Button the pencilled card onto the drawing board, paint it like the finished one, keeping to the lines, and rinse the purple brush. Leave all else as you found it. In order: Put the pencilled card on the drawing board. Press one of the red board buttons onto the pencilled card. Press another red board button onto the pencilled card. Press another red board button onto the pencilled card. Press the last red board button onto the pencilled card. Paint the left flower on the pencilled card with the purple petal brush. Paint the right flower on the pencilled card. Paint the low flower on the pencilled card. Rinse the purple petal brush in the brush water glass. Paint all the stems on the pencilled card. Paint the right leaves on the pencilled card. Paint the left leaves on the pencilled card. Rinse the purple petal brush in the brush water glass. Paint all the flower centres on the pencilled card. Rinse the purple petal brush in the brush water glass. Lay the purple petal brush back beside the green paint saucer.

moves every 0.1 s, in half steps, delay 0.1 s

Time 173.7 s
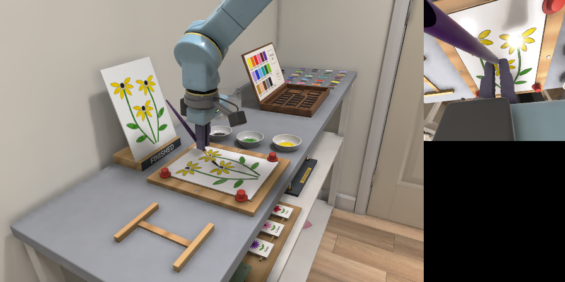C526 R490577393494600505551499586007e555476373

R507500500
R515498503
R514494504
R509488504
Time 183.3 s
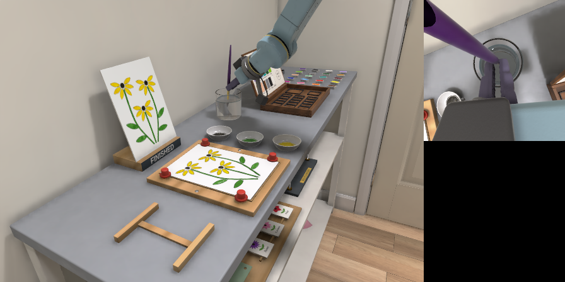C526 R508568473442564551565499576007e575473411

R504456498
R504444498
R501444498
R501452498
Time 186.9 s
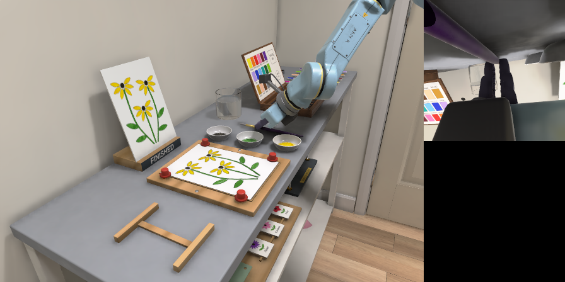C526 R527588445439570537449501414007e613495450

hold
hold
hold
R500500500500500500510
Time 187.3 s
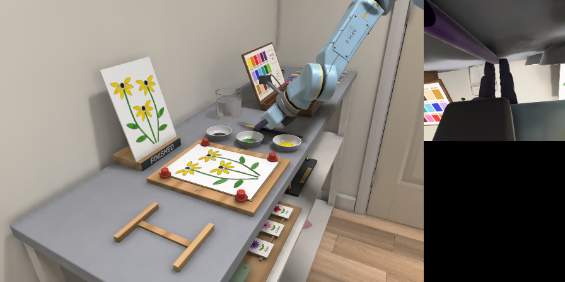C526 R527589445439570537449501414007e613496450

R502500501
R502498501500500500513
hold
R502490501
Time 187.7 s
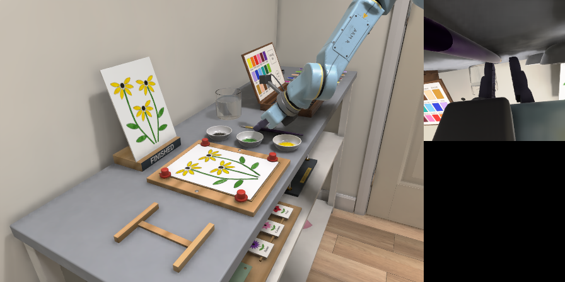C526 R527588445439570537449501414021e613496450

R502478501
R504458498
R508438491
R520422480500500500507
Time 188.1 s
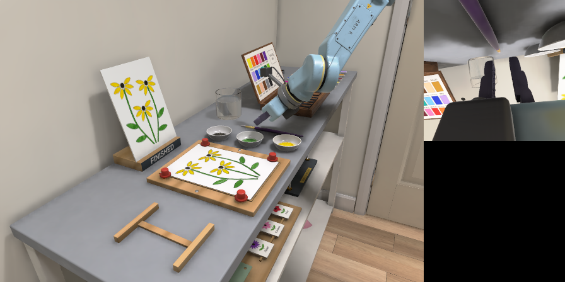C526 R529580445439570537449501414021e615486446

R532414469
R546416458500500500517
R559426450
R558442452500500500506e550434444
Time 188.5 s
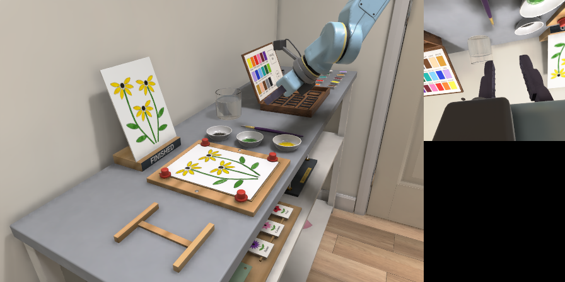C526 R538562437439570537449501414038e624467433

R546458463
R525478480
hold
R501500498
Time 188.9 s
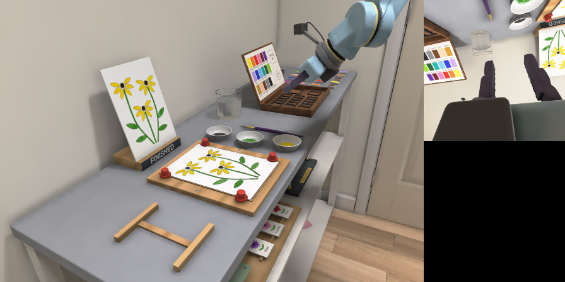C526 R545556431439570537449501414040e630460427

hold
hold
hold
hold
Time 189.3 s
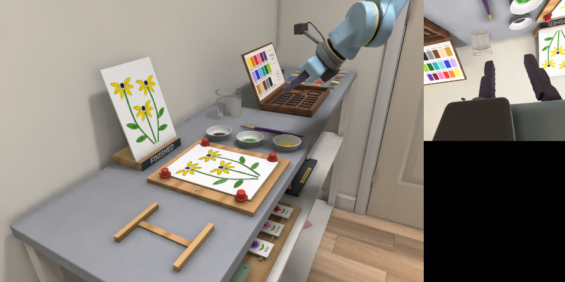C526 R545556431439570537449501414040e630460427

hold
hold
hold
hold
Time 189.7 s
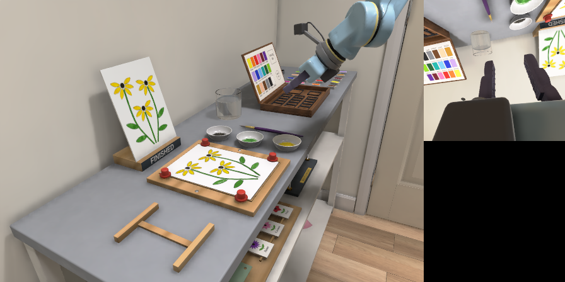C526 R545556431439570537449501414040e630460427

hold
hold
hold
hold
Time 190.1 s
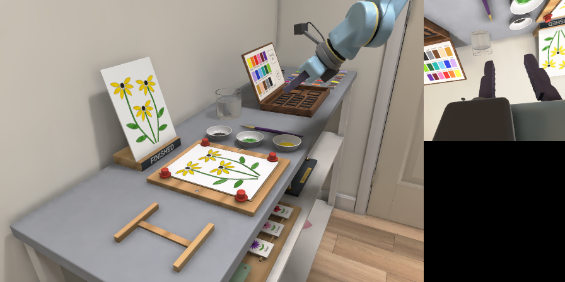C526 R545556431439570537449501414040e630460427

hold
hold
